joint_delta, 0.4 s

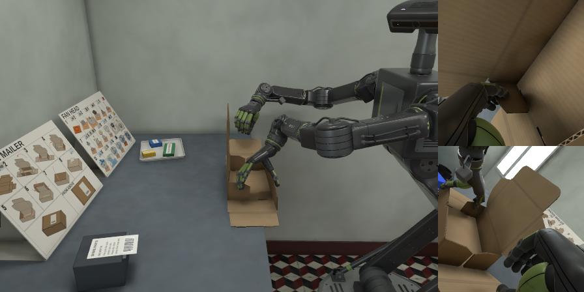R joints 48 55 -38 82 113 -59 -60, 557 -262 137, 26 34 -90, 39 82 42, 25, tips 15 27 124, 21 66 125, 5 67 125, -12 68 122, -28 70 109. L joints 82 13 -98 88 44 -98 74, 527 75 56, -8 43 -90, -99 -10 4, 96, tips 13 16 121, 23 -112 121, 0 -113 122, -13 -107 121, -28 -105 102. Torso joints 383. Base. Camera 610 1115 605, 5 -93 -36, -100 -4 -2

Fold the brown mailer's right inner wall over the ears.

R490453530303573410267501t499499501i500501501m499500501r500500500l500501500 L497498498492502504495500t502499500i498500500m504502501r500499500l500500500 T501 B500500500
